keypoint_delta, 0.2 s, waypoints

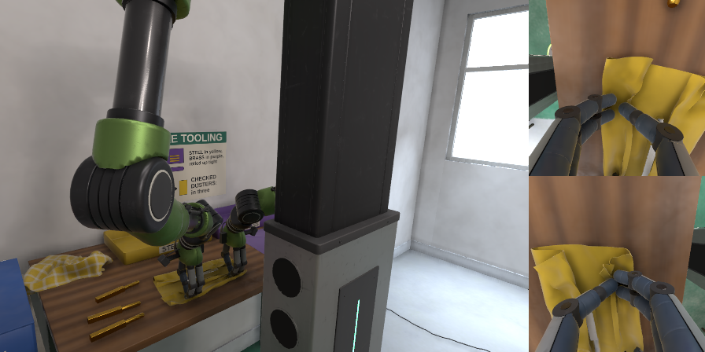R -79 486 882, 0 100 0, 67 0 -74, 0, tips 0 -8 144, 12 4 146, -12 5 145. L -185 486 766, 0 100 0, -67 0 75, 3, tips 0 11 145, 12 -9 147, -12 -9 147. Base. Camera 1344, 1 21 98, 100 -4 0

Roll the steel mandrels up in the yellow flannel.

R516500484501500500501500500t500499501i500500500m500501501 L510501486498499503504499497t500500500i500500500m500500500 B500500500
